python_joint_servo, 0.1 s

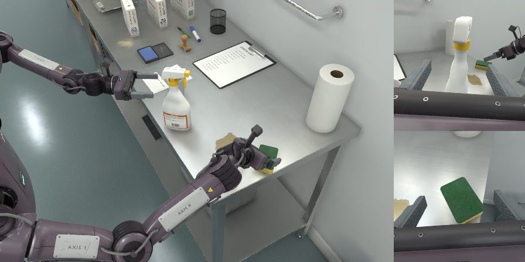R joints 62 23 -31 53 -45 -32 52, 817 -207 85, 76 23 -61, 30 -95 0, 110. L joints 100 72 -122 120 23 -12 81, 601 154 195, 84 -54 1, -54 -84 1, 90. Torso joints 689. Camera 322 -734 957, 30 60 -74, 88 -48 -3
right.servo_j([1.078, 0.408, -0.544, 0.932, -0.792, -0.566, 0.901])
right.gripper.move(0.110)
left.servo_j([1.741, 1.260, -2.124, 2.093, 0.409, -0.214, 1.422])
left.gripper.move(0.090)
torso.move(0.689)

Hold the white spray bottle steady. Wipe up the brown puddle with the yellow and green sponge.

right.servo_j([1.077, 0.408, -0.544, 0.930, -0.791, -0.565, 0.900])
left.servo_j([1.740, 1.259, -2.125, 2.092, 0.411, -0.213, 1.421])
